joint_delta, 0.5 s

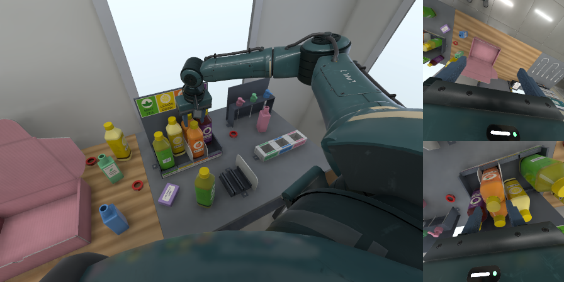R joints 93 51 -106 91 82 -70 55, 543 -296 210, 21 -5 -98, 21 98 -1, 52. L joints 168 33 -147 67 -38 115 -166, 382 337 664, 0 0 -100, 0 100 0, 110. Torso joints 498. Base. Head -36 46. Camera 94 -48 627, 56 -41 -72, -59 -81 0

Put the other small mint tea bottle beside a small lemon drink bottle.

R525500537503543469318500 L500500500499500500500500 B500500500
